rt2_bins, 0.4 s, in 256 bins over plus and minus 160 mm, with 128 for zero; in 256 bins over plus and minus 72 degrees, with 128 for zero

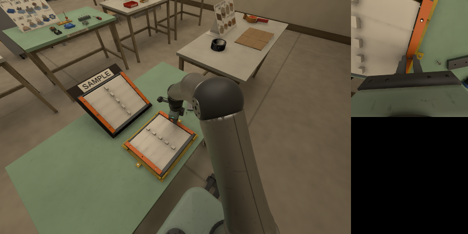R 341 489 50, 0 0 -100, 92 39 0, 16. Base. Camera -11 197 712, 45 38 -81, 64 -77 0

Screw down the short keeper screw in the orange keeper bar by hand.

0 128 128 128 128 129 205 217 128 128 128
